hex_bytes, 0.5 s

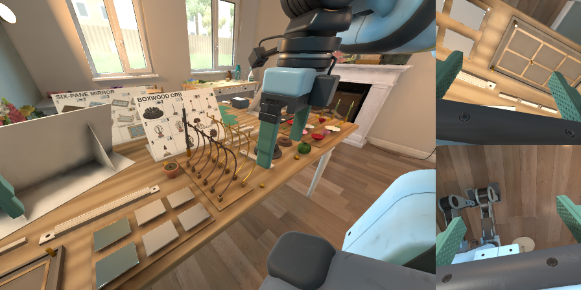R 112 131 228, 0 100 0, 71 0 71, 110. L -298 164 83, 0 100 0, -63 0 -78, 104. Base. Head -45 30. Camera 404, 0 50 87, 100 0 0

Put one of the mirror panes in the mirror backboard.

8008008008008008000007286579E67F6809394254800800800800800
